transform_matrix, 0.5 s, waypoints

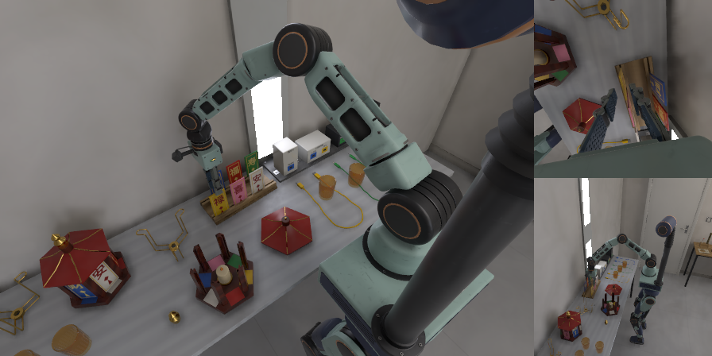R 565 214 172, 0 0 -100, 100 8 0, 30. Base. Camera -113 389 873, 61 -34 -71, -54 -84 -7
matrix: -0.079 0.997 0.003 0.565 0.997 0.079 -0.002 0.214 -0.002 0.003 -1.000 0.172; gripper: 0.030
base: 0.000 0.000 0.000

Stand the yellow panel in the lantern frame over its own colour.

matrix: -0.078 0.997 0.002 0.566 0.997 0.078 -0.002 0.215 -0.002 0.002 -1.000 0.125
